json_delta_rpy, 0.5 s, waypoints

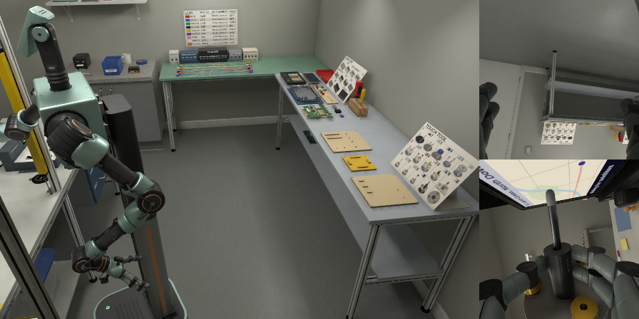R 676 -366 1213, 60 80 0, -10 8 -99, 21, tips 0 -19 145, 12 18 146, -12 20 146. L -27 298 882, -76 10 -64, -14 -99 0, 126, tips 0 75 145, 12 -74 147, -12 -74 147. Base. Camera 76 1258 1964, -41 -73 -54, -87 50 -1

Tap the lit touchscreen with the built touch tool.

{"right": {"position": {"x": 2.4, "y": -1.4, "z": 1.2}, "rotation": {"roll": 0.5, "pitch": 0.4, "yaw": 0.0}, "grip": 0.05, "thumb": {"thumb_x": 0.0, "thumb_y": 29.2, "thumb_z": -14.1}, "index": {"index_x": 0.0, "index_y": -28.8, "index_z": -14.8}, "middle": {"middle_x": 0.0, "middle_y": -29.9, "middle_z": -14.0}}, "left": {"position": {"x": -0.6, "y": 0.2, "z": -0.1}}}
